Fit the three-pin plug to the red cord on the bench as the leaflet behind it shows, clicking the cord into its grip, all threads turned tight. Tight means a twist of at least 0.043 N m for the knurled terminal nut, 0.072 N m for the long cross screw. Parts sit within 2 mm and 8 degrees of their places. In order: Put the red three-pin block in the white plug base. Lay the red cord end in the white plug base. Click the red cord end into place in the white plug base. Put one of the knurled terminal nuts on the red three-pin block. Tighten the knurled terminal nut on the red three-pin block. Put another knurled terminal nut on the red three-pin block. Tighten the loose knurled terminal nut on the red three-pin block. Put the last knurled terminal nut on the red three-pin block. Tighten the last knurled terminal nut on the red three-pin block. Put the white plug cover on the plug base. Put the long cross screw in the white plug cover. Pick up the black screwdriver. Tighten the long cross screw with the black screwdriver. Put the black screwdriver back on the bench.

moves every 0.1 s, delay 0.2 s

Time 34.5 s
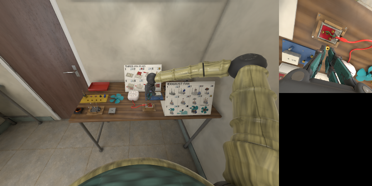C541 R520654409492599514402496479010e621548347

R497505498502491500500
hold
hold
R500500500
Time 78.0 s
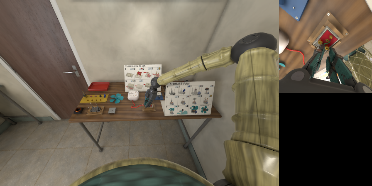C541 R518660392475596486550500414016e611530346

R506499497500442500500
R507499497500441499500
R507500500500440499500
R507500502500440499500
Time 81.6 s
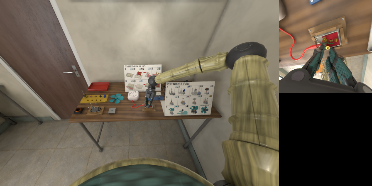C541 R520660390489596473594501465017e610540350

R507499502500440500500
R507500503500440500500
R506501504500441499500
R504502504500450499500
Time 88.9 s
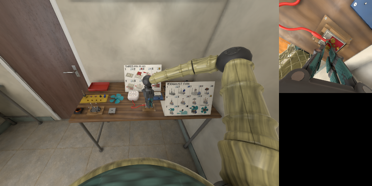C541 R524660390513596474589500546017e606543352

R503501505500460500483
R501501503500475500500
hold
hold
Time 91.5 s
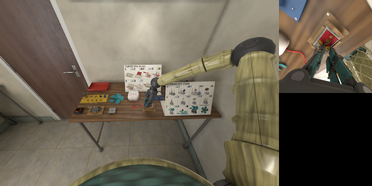C541 R518661392473596488542500409016e613533346

R502497496500465500500
R504498495500451500500
R505499496500445500500
R506500497500442499500
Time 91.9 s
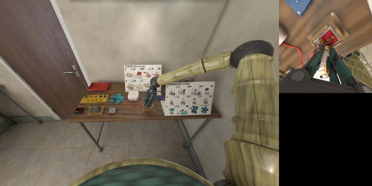C541 R519660392477596482563500422016e614536347

R507500498500441499500
R507499500500440500500
R507499501500440500500
R507500503500440499500
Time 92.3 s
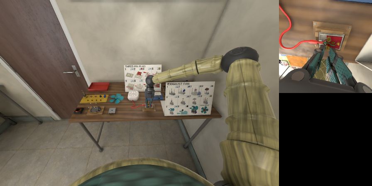C541 R522660390498596471600500495016e610543351

R506501505500440499500
R504502505500449499500
R503501504500461500483
R501501502500477500500
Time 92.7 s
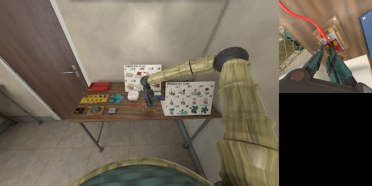C541 R525660391521596480567500574016e604543354

R500500501500491500500
hold
R499500500500501500500
R499500498500515500500
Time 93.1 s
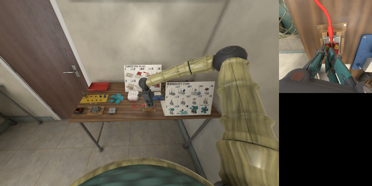C541 R525661393527596490534500594010e602542354

R497500496500534500500
R495500495500548500500
R494501494500556500500
R493501495501559500500
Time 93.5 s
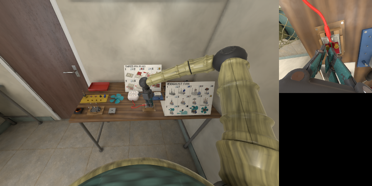C541 R525661392524596484555500583010e603543354

R493501497501560500500
R492501499500560500500
R492501501500560501500
R492501502500558501500
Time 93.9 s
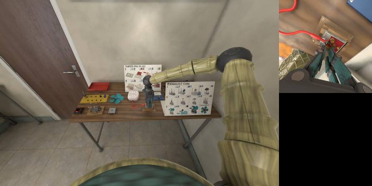C541 R522661390504596471599500514010e607543352

R493501503500556500500
R495501504500550500500
R496501504500540500500
R498501503500526500510
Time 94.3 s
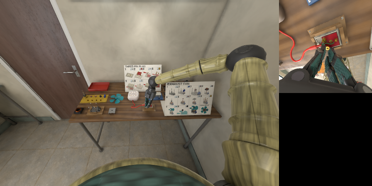C541 R519661391481596478575500434010e613539348

R499501501500511500506
hold
hold
hold
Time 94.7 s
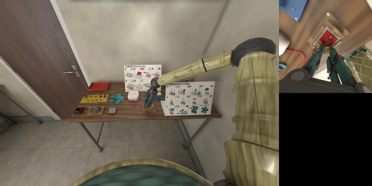C541 R518661392474596488542500409017e613533346

hold
R501498497500480500500
R503497495500460500500
R505498496500449500500
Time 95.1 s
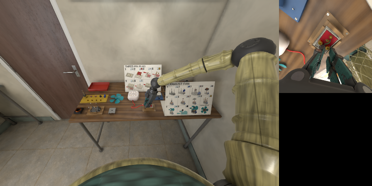C541 R518661392474596487545500411016e613533346

R505499496499445500500
R506499497500442499500
R506499498500441499500
R507499500500440500500
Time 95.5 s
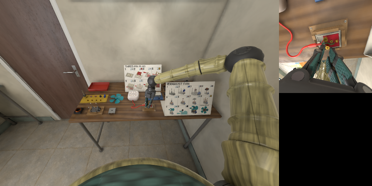C541 R520660390490596472594500467016e613541349

R507500502500440500500
R507501504500440499500
R506501505500441499500
R503502504500451499500
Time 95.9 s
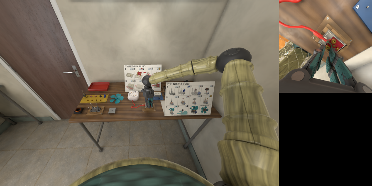C541 R524660391514596475585501552016e606544353

R502501504500464500483
R501501502500480500500
hold
hold
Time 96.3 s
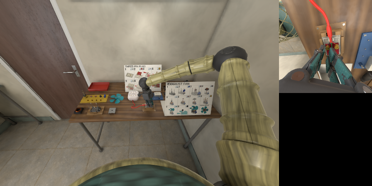C541 R525661393527596489536500593011e603543354

R500500500500500500500
R500500500
hold
hold
R498500498500518500500
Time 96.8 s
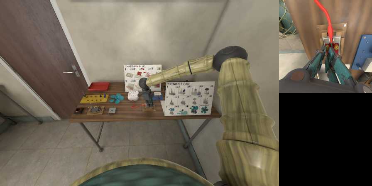C541 R525661393527596490534500594010e603542354

R497500495500536500500
R496500495500547500500
R495501495500551500500e511507497
R494501496500553500500
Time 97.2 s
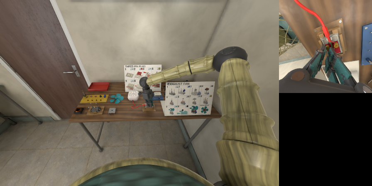C541 R525661391522596481564500577010e603543354

R493501497500554500500
R493501498500554500500
R492501500500554500500
R493501502500554500500
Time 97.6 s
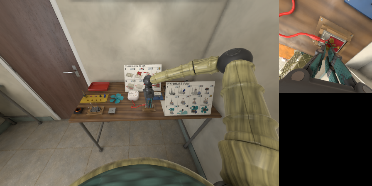C541 R521660390500596471600500499010e609544351

R494501502500552500500
R495501502500543500500
R496501502500531500500
R498501501500517500500
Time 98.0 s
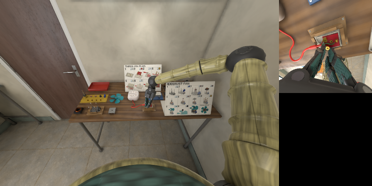C541 R519660391482596477578500437011e614541348

hold
hold
R500501500500500500510
R500501500500500500506
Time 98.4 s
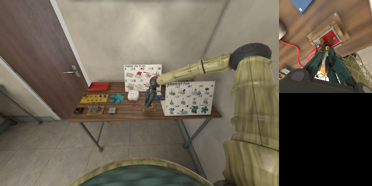C541 R518660392477596482563500422010e615538347

hold
hold
hold
hold
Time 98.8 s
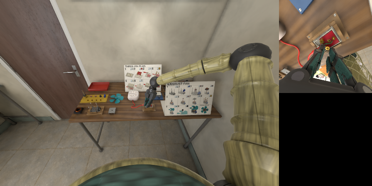C541 R519660392477596482562500422016e615538347

R499497499
R500494501501498500503
R504488513503494500500
R508485526506489499507
R512490539509484498500
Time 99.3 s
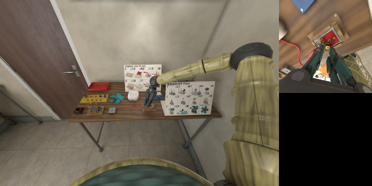C541 R519659392478596482564501423019e615537346

R514497547510480497504
R515501551511478497500
R515502552511477496505
R515502551511477495500
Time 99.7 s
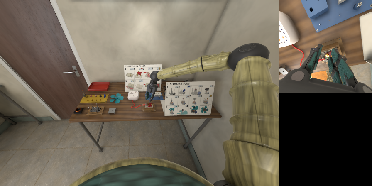C541 R524655410484598490581507442029e614538347

R515501552511477495505
R515501552510477494500
R515502551509478494503
R514504547508480494500
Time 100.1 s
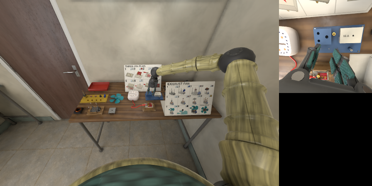C541 R531656432492600500596508474040e609543352

R512507540507482494500
R507509524505489496500
R503509510503495498500
R500505502
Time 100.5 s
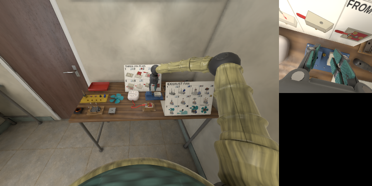C541 R537659450499600508600501502043e602549356

hold
R499500500
hold
hold
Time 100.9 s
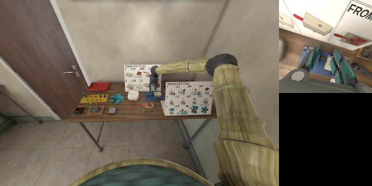C541 R537660451499600510600500505043e601551357

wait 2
R500500499500500500460
R500500499500500500460
R500500500500500500460
R499499500500500500470
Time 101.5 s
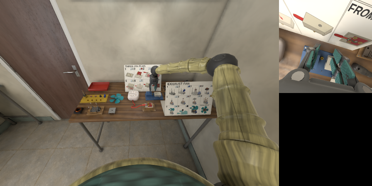C541 R537661451499599510600500505039e601551357

hold
hold
R500502500
R500505500
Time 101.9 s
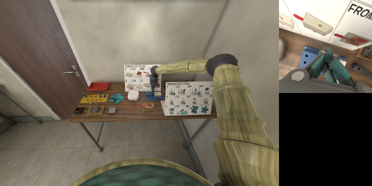C541 R537661451499599510600500505000e601551357

R500509500
R500514500
R501518499
R501520499
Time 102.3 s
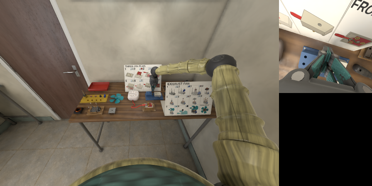C541 R537663451499599510600500505000e601552357

R501516497
R500508492
R499502488
R499499487
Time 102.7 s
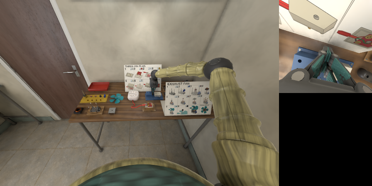C541 R538671450499600510600500505000e600557358

R499499488
R499500488
R499500487
R499500487
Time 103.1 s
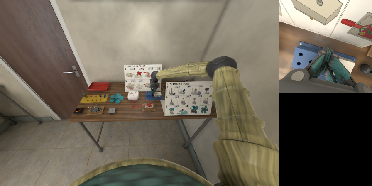C541 R538671446499599510600500505000e603555357

R499499487
R499499488
R499498490
R499497492
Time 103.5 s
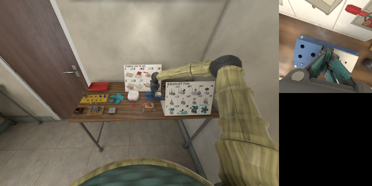C541 R538671440499599510600500504000e605552355

R499495495
R499494499
R499495501
hold
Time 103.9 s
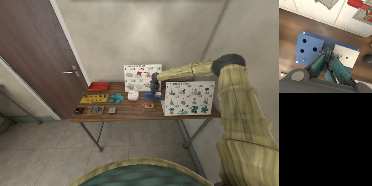C541 R538670438499599510600500505000e607550354

hold
R500495500
R500490500
R499482499
R499477496498500499515
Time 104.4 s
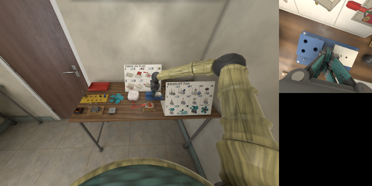C541 R538669438499599510600500505000e607550354

R499481488492498499500
R500489480485496498527
R500496477482495498500
R499498478483495498500
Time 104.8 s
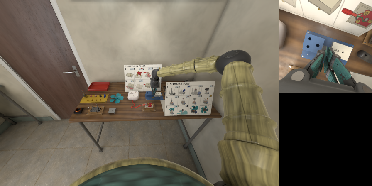C541 R538660436500600505600500506013e608546353

R499501484487497499503
R499504490492498499500
R500504495
R499502499
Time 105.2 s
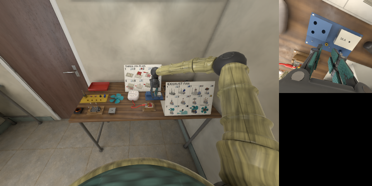C541 R538659427502599483599500512030e606549354

hold
hold
hold
hold
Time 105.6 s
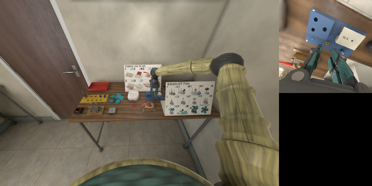C541 R538661426503598480599500513030e605550355

hold
R500502499500500500497
R500506499499500500491
R500512499
R499516499
R499517499
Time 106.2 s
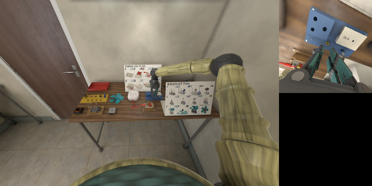C541 R538662426503598479599500513021e605551355

R500514500
R500510500
R500506500
hold
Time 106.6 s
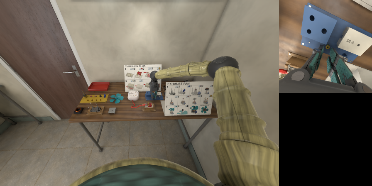C541 R538669426503598479599500513021e604554357

hold
R499500499500500501479
hold
hold
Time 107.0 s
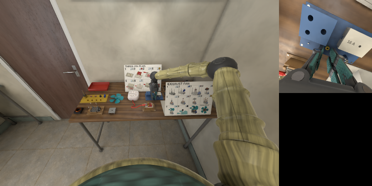C541 R538670426503598479599500513021e604555357

R500499500
hold
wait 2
R500495500
R500488500
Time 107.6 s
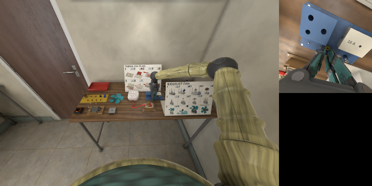C541 R538670426502598479599501513011e604555357

R499478499
R499471498500497500500
R497470496501484503500
R495475493502469507500
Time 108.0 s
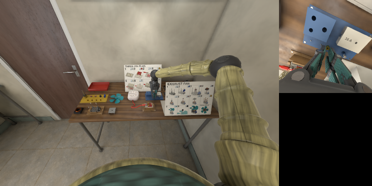C541 R538664426502598479599501513011e605553356

R494484491503459509500
R494492490504455510500
R493498490504454509500
R494499491504454508500
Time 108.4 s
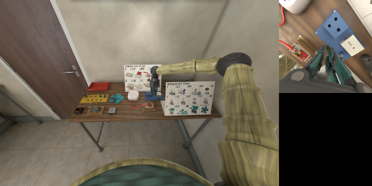C541 R536654423501599484581508558011e610549352

R494500490504454507500
R493499490505454507500
R493500489505454506500
R494500490506454505500
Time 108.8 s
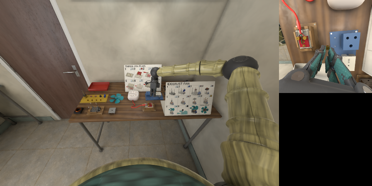C541 R533654419498600490525510596011e617551350

R494500490506454505500
R493499490506454504500
R493500490507454503500
R493500490508454502500
